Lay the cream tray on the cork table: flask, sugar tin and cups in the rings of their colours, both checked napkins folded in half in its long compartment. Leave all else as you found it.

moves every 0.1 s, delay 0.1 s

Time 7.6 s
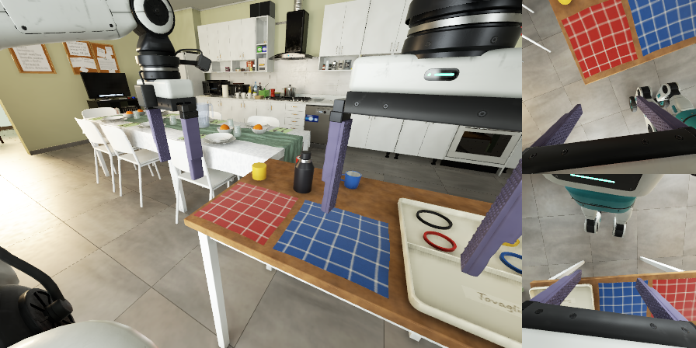C526 R536537294500600500425500566128e570484228 L456542349500600500575500434128e404489296 E541526

hold
R500498500 L500498500
R500493500e500493500 L500492500e500492500
R500485500e500484500 L500485500e500484500
R500479500e500479500 L500479500e500479500
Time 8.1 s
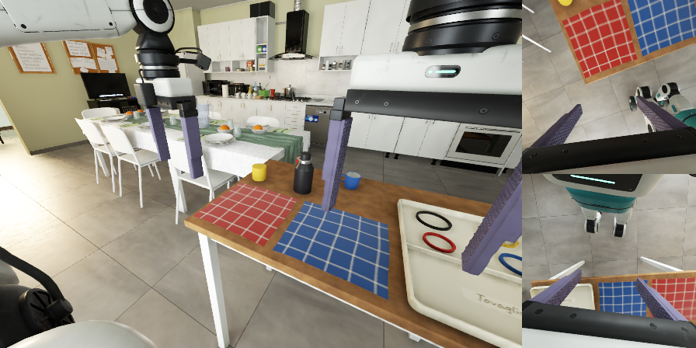C526 R536537294500600500425500566128e570484228 L456542349500600500575500434128e404489296 E541526

R500475500e499479500 L500475500e501478500
R500475500e499479500 L500475500e501478500
R500477500e499479500 L500478500e501479500
R500480500e500480500 L500480500e500480500
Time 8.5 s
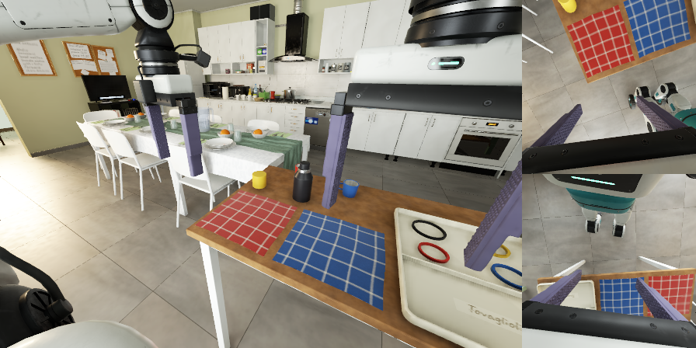C526 R536535294500600500425500566128e569485228 L456540349500600500575500434128e405490296 E541526

R500481500e500480500 L500481500e500480500
R500481500e500480500 L500480500e500480500
R500480500e500480500 L500480500e500480500
R500480500e500480500 L500480500e500480500
